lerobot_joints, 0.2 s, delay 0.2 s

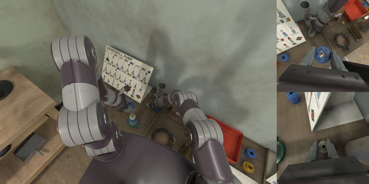R joints -29 83 15 59 99 25 40, 492 153 27, 16 57 -81, 96 -27 1, 29. L joints 37 -3 55 122 86 35 11, 306 210 261, 37 -44 -82, -76 -65 1, 51. Torso joints 818. Base. Head 24 56. Camera 8 30 921, 51 23 -83, 41 -91 0
{"right_j1.pos": -28.6, "right_j2.pos": 83.2, "right_j3.pos": 14.7, "right_j4.pos": 58.9, "right_j5.pos": 98.9, "right_j6.pos": 25.1, "right_j7.pos": 40.2, "right_grip.pos": 31, "left_j1.pos": 36.5, "left_j2.pos": -2.6, "left_j3.pos": 54.6, "left_j4.pos": 122.3, "left_j5.pos": 85.6, "left_j6.pos": 35.3, "left_j7.pos": 10.5, "left_grip.pos": 54, "t1.pos": 817.6, "forward.pos": 0.0, "left.pos": 0.0, "turn_left.pos": 0.0, "pan.pos": 24.0, "tilt.pos": 56.0}

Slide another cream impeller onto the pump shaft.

{"right_j1.pos": -28.7, "right_j2.pos": 83.0, "right_j3.pos": 15.0, "right_j4.pos": 58.9, "right_j5.pos": 99.5, "right_j6.pos": 25.0, "right_j7.pos": 39.8, "right_grip.pos": 13, "left_j1.pos": 35.6, "left_j2.pos": 0.0, "left_j3.pos": 62.4, "left_j4.pos": 115.7, "left_j5.pos": 92.0, "left_j6.pos": 35.3, "left_j7.pos": 4.0, "left_grip.pos": 50, "t1.pos": 817.7, "forward.pos": 0.0, "left.pos": 0.1, "turn_left.pos": 0.0, "pan.pos": 24.0, "tilt.pos": 56.0}
